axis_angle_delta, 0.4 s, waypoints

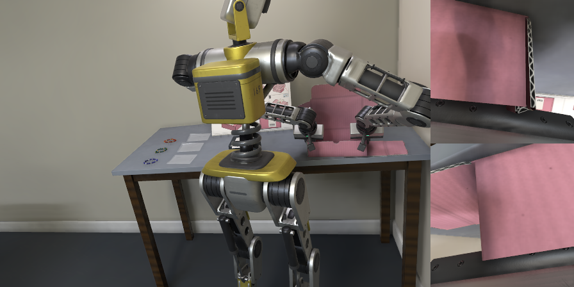R 429 -288 24, 69 13 -71, -18 98 0, 2. L 389 -81 25, 66 16 -74, -16 98 7, 14. Base. Camera -883 -475 571, 77 53 -35, 50 -85 -17

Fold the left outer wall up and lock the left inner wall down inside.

right position: 0.1 -0.1 -0.1; rotation: -0.26 -0.46 -0.85 0.9; gripper: 2.5
left position: 0.0 0.9 -2.0; rotation: 0.63 -0.75 0.17 4.3; gripper: 1.2
base: 0.0 0.0 0.0
